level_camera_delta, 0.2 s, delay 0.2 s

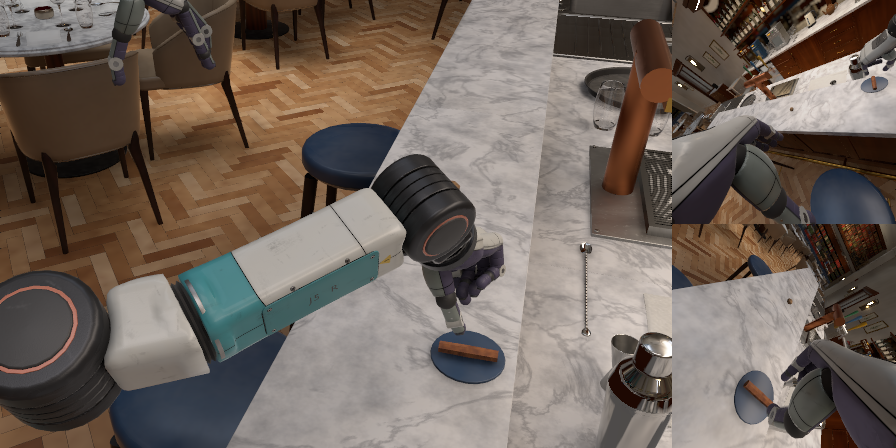R 144 489 583, 26 96 -8, 30 0 95, 18, tips 15 23 122, 15 75 123, 6 36 84, -9 32 78, -18 32 70. L -213 287 807, 0 100 0, -89 0 -47, 93, tips 15 10 122, 21 -103 119, 4 -105 123, -13 -106 119, -28 -101 98. Camera 572, 0 54 84, 100 0 0

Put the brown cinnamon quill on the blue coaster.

R456461494500500500499t500500500i500497500m500500503r500500500l500500500 L500500500
